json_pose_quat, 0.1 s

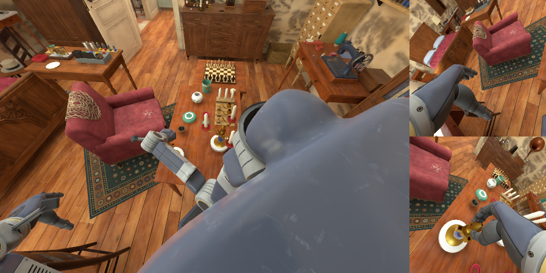R 501 -173 205, 0 0 -100, 64 -77 0, 19, tips 15 29 124, 25 62 125, 6 65 126, -10 41 58, -22 41 52. L 421 240 385, 0 0 -100, -100 0 0, 96, tips 15 12 123, 21 -106 124, 4 -106 125, -13 -107 122, -28 -104 102. Base. Head -45 57. Camera 84 -49 871, 38 -38 -84, -71 -71 0
{"right": {"position": [0.501, -0.173, 0.205], "rotation": [0.001, -0.941, -0.338, -0.003], "gripper": 0.019, "thumb": [0.015, 0.029, 0.124], "index": [0.025, 0.062, 0.125], "middle": [0.006, 0.065, 0.126], "ring": [-0.010, 0.041, 0.058], "little": [-0.022, 0.041, 0.052]}, "left": {"position": [0.421, 0.240, 0.385], "rotation": [0.001, 0.707, -0.707, -0.001], "gripper": 0.096, "thumb": [0.015, 0.012, 0.123], "index": [0.021, -0.106, 0.124], "middle": [0.004, -0.106, 0.125], "ring": [-0.013, -0.107, 0.122], "little": [-0.028, -0.104, 0.102]}, "base": [0.000, 0.000, 0.000], "head": [-0.785, 1.001]}

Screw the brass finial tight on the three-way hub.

{"right": {"position": [0.500, -0.172, 0.206], "rotation": [0.001, -0.995, -0.104, 0.000], "gripper": 0.005, "thumb": [0.016, 0.039, 0.121], "index": [0.023, 0.055, 0.123], "middle": [0.006, 0.057, 0.123], "ring": [-0.010, 0.042, 0.057], "little": [-0.021, 0.041, 0.052]}, "left": {"rotation": [0.001, 0.707, -0.707, 0.000]}}
